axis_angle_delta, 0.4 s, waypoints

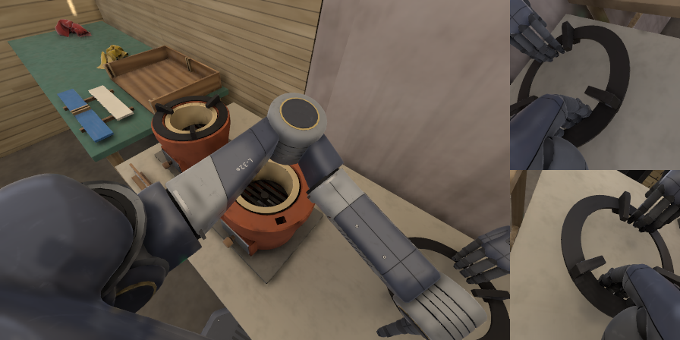R 490 -392 68, 12 -17 -98, -77 61 -19, 87, tips 15 -3 124, 21 102 124, 4 97 125, -13 100 121, -28 96 106. L 274 -214 71, -20 8 -98, -75 63 20, 86, tips 15 2 124, 21 -101 124, 4 -97 125, -12 -100 121, -28 -96 107. Base. Camera 103 33 603, 56 31 -77, 47 -88 0

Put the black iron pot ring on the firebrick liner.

right position: -1.2 0.2 8.7; rotation: -0.04 -0.06 -1.00 8.1; gripper: 7.0; thumb: 0.0 0.0 0.0; index: 0.0 -2.1 0.2; middle: 0.0 -0.2 0.0; ring: 0.0 -1.2 0.1; little: -0.1 0.1 0.0
left position: 0.6 3.5 8.4; rotation: 0.05 0.02 -1.00 7.6; gripper: 7.0; thumb: 0.0 -0.1 0.0; index: 0.0 1.8 0.2; middle: 0.1 0.2 0.0; ring: 0.0 1.3 0.1; little: -0.1 -0.3 -0.2
base: 0.0 0.0 0.0
